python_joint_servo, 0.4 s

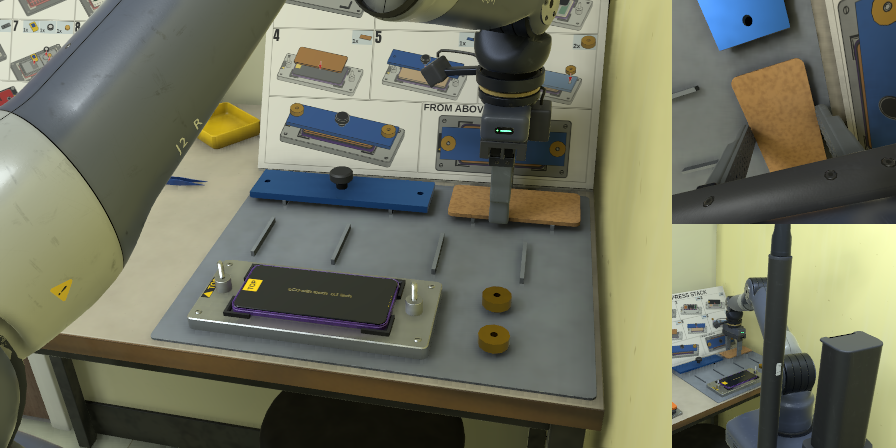R joints 10 69 41 0 71 66, 685 -113 20, -1 0 -100, 97 24 -1, 65. Torso joints 521. Base. Camera -53 -324 458, 73 43 -53, 47 -88 -6
arm.servo_j([0.180, 1.198, 0.710, 0.000, 1.238, 1.151])
arm.gripper.move(0.065)
torso.move(0.521)
base.move(0.000, 0.000, 0.000)

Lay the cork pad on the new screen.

arm.servo_j([0.178, 1.174, 0.711, 0.000, 1.261, 1.152])
arm.gripper.move(0.055)
